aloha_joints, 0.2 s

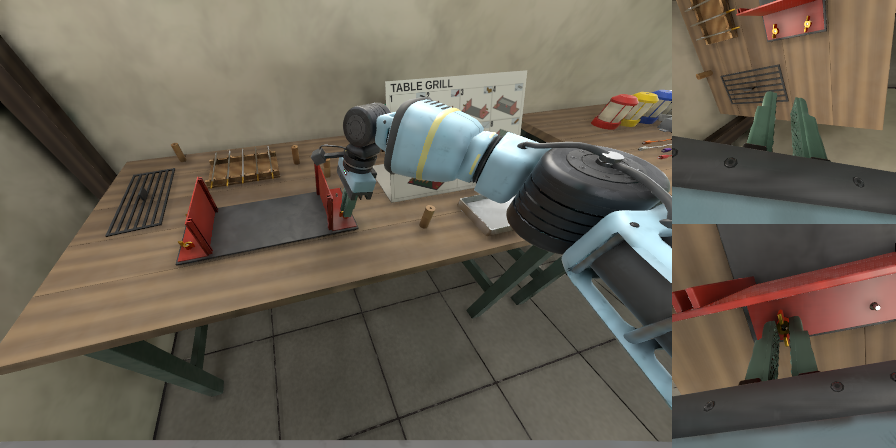R joints 122 7 -94 55 101 -83 121, 627 -26 42, -5 16 -99, 96 27 -1, 12. L joints 154 76 -79 117 -82 104 -58, 437 389 315, 46 1 -89, -87 17 -45, 16. Torso joints 344. Base. Head 0 47. Camera 215 0 425, 69 0 -73, 0 -100 0
[2.696, 1.322, -1.382, 2.044, -1.423, 1.814, -1.005, 0.15, 2.136, 0.130, -1.641, 0.962, 1.770, -1.441, 2.120, 0.11, 0.344, 0.000, 0.000, 0.000, 0.000, 0.813]

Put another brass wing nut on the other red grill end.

[2.696, 1.321, -1.382, 2.044, -1.423, 1.814, -1.004, 0.15, 2.151, 0.131, -1.619, 0.938, 1.777, -1.454, 2.097, 0.11, 0.344, 0.000, 0.000, 0.000, -0.002, 0.811]
